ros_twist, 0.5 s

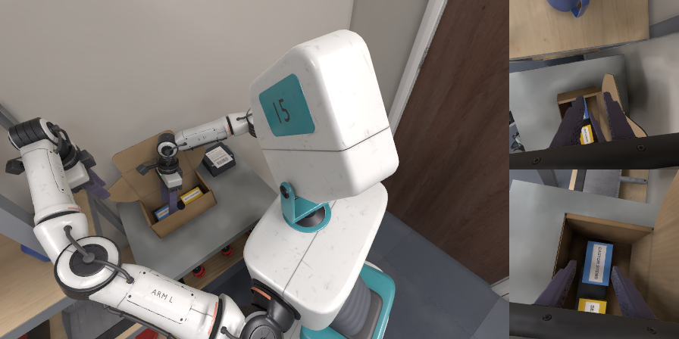R 575 95 72, 12 36 -93, 95 -30 0, 62. L 628 213 266, 26 -9 -96, 91 -31 28, 34. Base. Camera -46 258 762, 47 -50 -73, -80 -58 -12

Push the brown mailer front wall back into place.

right_twist: {linear: {x: -0.082, y: -0.057, z: 0.012}, angular: {x: 0.00, y: 0.00, z: 0.00}}
right_gripper: {position: 0.062}
left_twist: {linear: {x: 0.000, y: 0.000, z: 0.000}, angular: {x: 0.00, y: 0.00, z: 0.00}}
left_gripper: {position: 0.034}
cmd_vel: {linear: {x: 0.000, y: 0.000}, angular: {z: 0.000}}
